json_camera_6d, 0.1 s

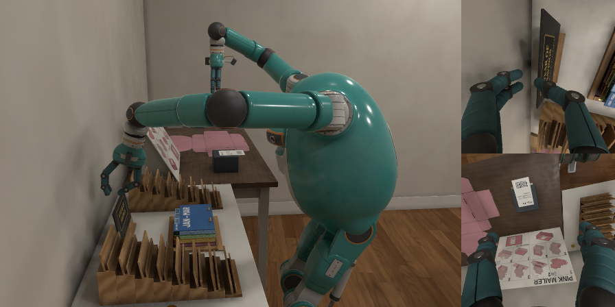R -59 -266 1650, -1 96 28, -2 28 -96, 126, tips 0 -75 146, 12 74 147, -12 74 147. L -318 110 1138, -30 92 25, 95 26 18, 17, tips 0 2 142, 12 -33 147, -12 -32 147. Base. Camera 576, 1 -96 -28
{"right": {"position": [-0.059, -0.266, 1.650], "rotation": [1.000, 0.020, -0.020, -0.025, 0.284, -0.959], "gripper": 0.126, "thumb": [0.000, -0.075, 0.146], "index": [0.012, 0.074, 0.147], "middle": [-0.012, 0.074, 0.147]}, "left": {"position": [-0.318, 0.110, 1.138], "rotation": [-0.103, -0.292, 0.951, 0.948, 0.261, 0.182], "gripper": 0.017, "thumb": [0.000, 0.002, 0.142], "index": [0.012, -0.033, 0.147], "middle": [-0.012, -0.032, 0.147]}, "base": [0.000, 0.000, 0.000]}

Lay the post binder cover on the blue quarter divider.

{"right": {"position": [-0.059, -0.266, 1.650], "rotation": [1.000, 0.020, -0.020, -0.025, 0.284, -0.959], "gripper": 0.126, "thumb": [0.000, -0.075, 0.146], "index": [0.012, 0.074, 0.147], "middle": [-0.012, 0.074, 0.147]}, "left": {"position": [-0.317, 0.116, 1.141], "rotation": [-0.103, -0.292, 0.951, 0.948, 0.261, 0.182], "gripper": 0.017, "thumb": [0.000, 0.002, 0.142], "index": [0.012, -0.033, 0.147], "middle": [-0.012, -0.033, 0.147]}, "base": [0.000, 0.000, 0.000]}
